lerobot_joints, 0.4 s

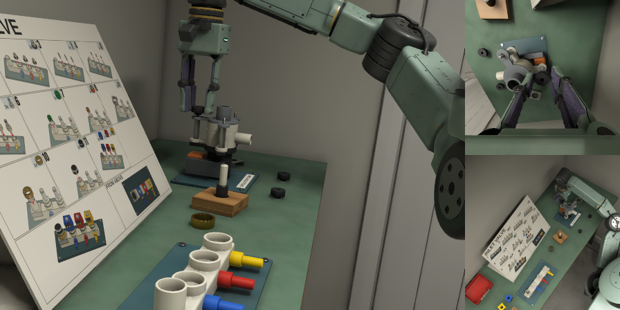R joints 78 112 -78 75 -71 107 -79, 672 -336 143, 0 0 -100, 99 -15 0, 31. Torso joints 562. Base. Camera 410 593 261, 19 -96 -21, -97 -22 10
{"j1.pos": 77.6, "j2.pos": 112.0, "j3.pos": -77.5, "j4.pos": 74.7, "j5.pos": -71.3, "j6.pos": 107.0, "j7.pos": -79.0, "grip.pos": 26, "t1.pos": 561.7, "forward.pos": 0.0, "left.pos": 0.0, "turn_left.pos": 0.0}

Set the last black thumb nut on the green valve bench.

{"j1.pos": 78.5, "j2.pos": 115.0, "j3.pos": -81.2, "j4.pos": 75.0, "j5.pos": -67.6, "j6.pos": 103.8, "j7.pos": -31.0, "grip.pos": 26, "t1.pos": 561.9, "forward.pos": 0.0, "left.pos": -0.1, "turn_left.pos": 0.0}
